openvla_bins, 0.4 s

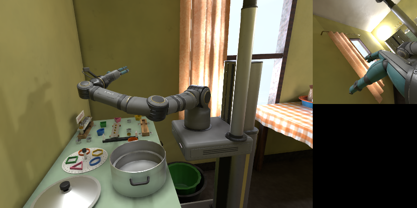R -202 -171 878, 0 -38 92, 96 -27 -11, 81, tips 13 -10 103, 18 89 104, 3 90 105. Base. Camera 493, -4 -96 -29

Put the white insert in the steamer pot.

129 128 128 128 128 128 255 128 128 128 128 128 128 128 128 128 142 130 130
